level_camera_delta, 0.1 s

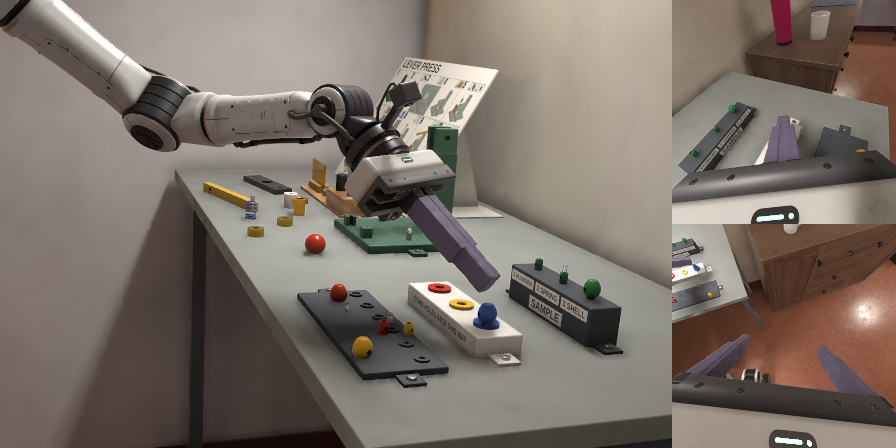R -236 6 432, 43 90 -4, -18 4 -98, 128. L 169 248 826, 61 58 -53, -65 0 -76, 0. Base. Camera 325, 1 24 97, 100 -6 0

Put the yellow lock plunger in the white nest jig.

R500500500 L480496500506513504520 B500500500
